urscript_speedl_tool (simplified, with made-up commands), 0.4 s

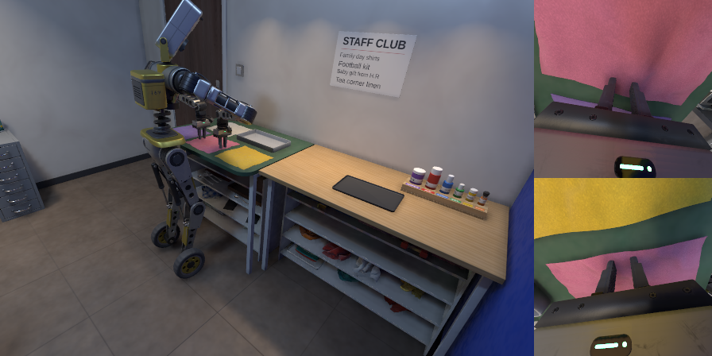R -238 637 1586, 0 100 0, -64 0 -77, 25. L -397 634 1726, 0 100 0, -64 0 -77, 25. Base. Camera 1451, 3 47 88, 100 -6 0

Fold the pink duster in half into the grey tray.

right: speedl(in_tool([0.000, 0.000, 0.003, 0.00, 0.00, 0.00]), a=5)
right: rq_move(197)
left: speedl(in_tool([0.000, 0.001, 0.008, 0.00, 0.00, 0.00]), a=5)
left: rq_move(196)
set_base([0.000, 0.000, 0.000])
